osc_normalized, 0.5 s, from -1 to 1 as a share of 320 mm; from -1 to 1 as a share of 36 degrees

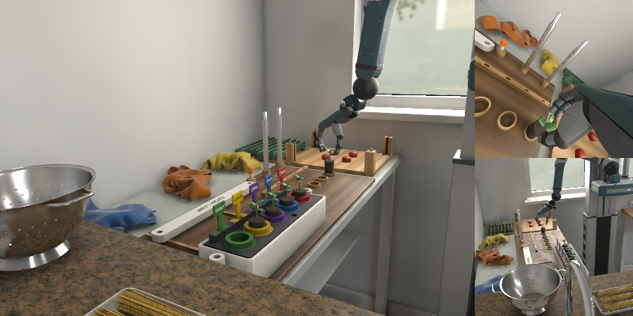R -26 -499 107, 0 0 -100, -20 -98 0, 41, tips 15 18 125, 21 75 125, 4 75 125. Base. Camera 1188 -27 427, -79 -56 -26, -57 82 -4

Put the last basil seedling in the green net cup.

[-0.003, 0.000, -0.106, 0.000, 0.000, 0.000, 0.48, 0.000, 0.034, 0.000, 0.000, -0.027, 0.000, 0.002, -0.027, 0.000, 0.000, 0.000, 0.000]
